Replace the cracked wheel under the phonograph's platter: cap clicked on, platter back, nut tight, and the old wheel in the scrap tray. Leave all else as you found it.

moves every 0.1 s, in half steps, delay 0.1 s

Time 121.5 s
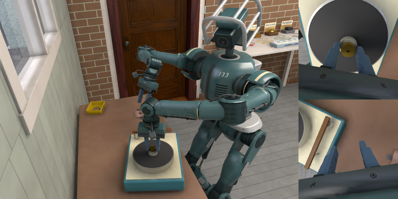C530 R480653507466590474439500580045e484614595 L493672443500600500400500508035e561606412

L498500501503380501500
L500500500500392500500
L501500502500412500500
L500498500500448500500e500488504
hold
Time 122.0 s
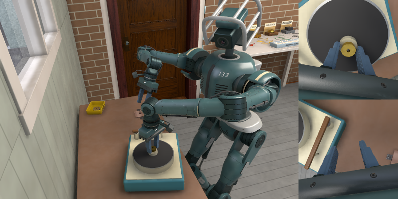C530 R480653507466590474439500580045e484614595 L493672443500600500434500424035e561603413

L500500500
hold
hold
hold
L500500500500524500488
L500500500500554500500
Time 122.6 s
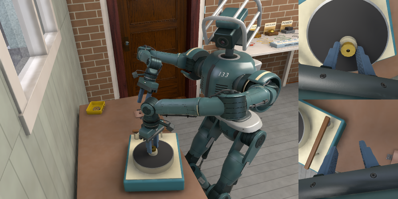C530 R480653507466590474439500580045e484614595 L493671443500600500437500422035e561602414

L500500500500586500500
L500500500500608500500
L500500500500618500500
L500500500498622501500
L500500500498624501500
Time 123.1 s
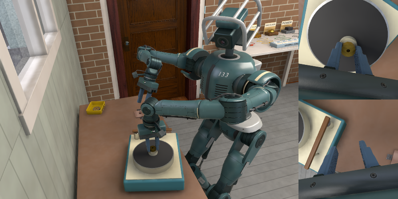C530 R480653507466590474439500580045e484614595 L493671443500600500401500489027e561605412

L500500500498622501500
L500500500498620501500
L500500500498622501500
L500500500500624500500e498502501
L502500499500622500500
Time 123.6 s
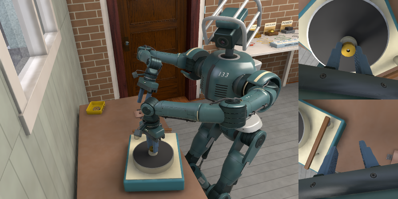C530 R480653507466590474439500580045e484614595 L493671443500600500447500585027e561609411

L502500499498622501500
L502500499498620501500
L502500499497622499500
L502500499497622499500
L502500499497622499500
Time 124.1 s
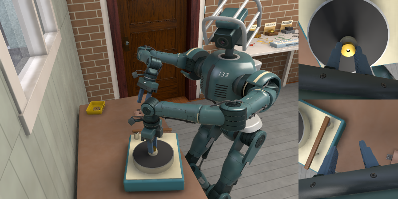C530 R480653507466590474439500580045e484614595 L493672443500600501553500585027e561611411

L502500499498622501500
L500500500498622501500
L500500500498624501500
L500500500498624501500
L502500499498622501500
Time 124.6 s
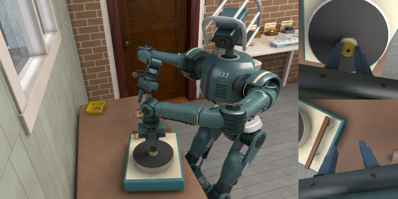C530 R480653507466590474439500580045e484614595 L493672443500600501600500490027e561614411

L502500499498622501500e500498500
L500500500498622501500
L500500500498624501500
L500500500500622500500
L502500499500610500500
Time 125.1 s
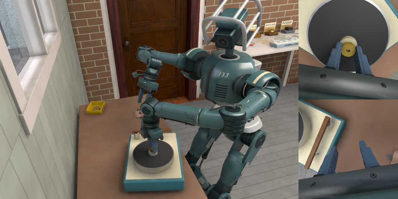C530 R480653507466590474439500580045e484614595 L493672443500600500536500407027e560615411

L502500499500592500500
L500500500500558500500
L500500500500476500500
hold
hold
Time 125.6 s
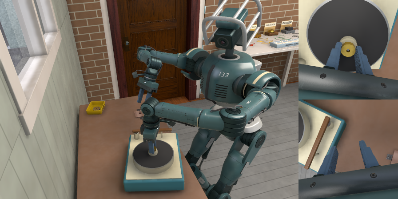C530 R480653507466590474439500580045e484614595 L493672443500600500485500401028e561616410

hold
hold
L500500500500532500500
L502500499499558498500
L502500499497546499500
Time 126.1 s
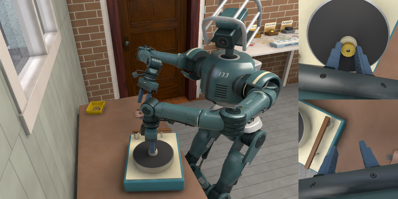C530 R480653507466590474439500580045e484614595 L493672443500600500485500401028e561616410

hold
hold
hold
L500500500500504500512
hold
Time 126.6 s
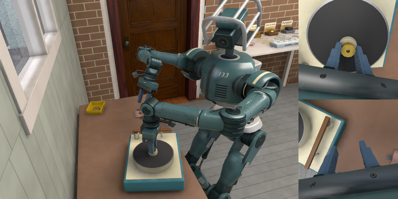C530 R480653507466590474439500580045e484614595 L493672443500600500467500406028e560616410

hold
hold
L500496500
L500492500499498503500
L500482500498494505500
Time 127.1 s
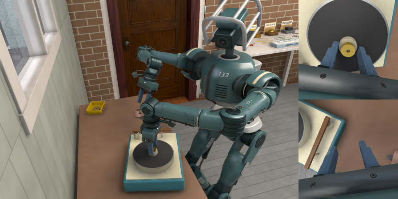C530 R480653507466590474439500580045e484614595 L493671443500600500466500406040e560616410

L497470499497490508500
L505450496496484510540
L521432487495478515540
L533434480496474517540
L539458478497474519540
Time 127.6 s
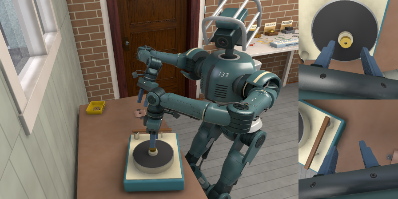C530 R480653507466590474439500580045e484614595 L495659441490599495480493402059e565610408

L545476473495474519540
L559478466496472521538
L569476462498472522500e589488458
L573476462500472522500
L571478463499474520500
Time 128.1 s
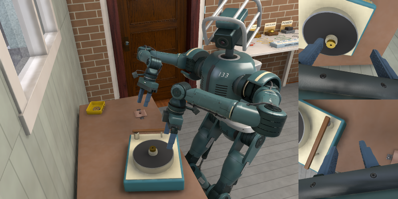C530 R480653507466590474439500580045e484614595 L510652433473596487506489401104e583606397

L568478464501476519500
L557482469500480517500
L541486477501484513500
L523492487500492506500
hold
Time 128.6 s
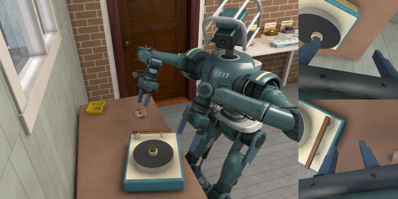C530 R480653507466590474439500580045e484614595 L525647425461590482526492404110e605608391

hold
hold
hold
hold
hold
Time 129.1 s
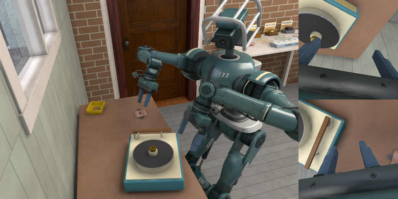C530 R480653507466590474439500580045e484614595 L525647425461590482526492404110e607608391

hold
hold
hold
hold
hold
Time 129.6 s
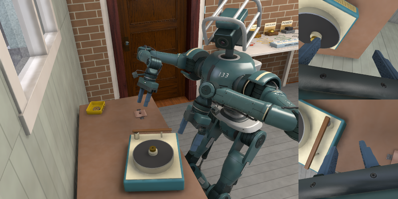C530 R480653507466590474439500580045e484614595 L525647425462590482526492404110e606608391

done
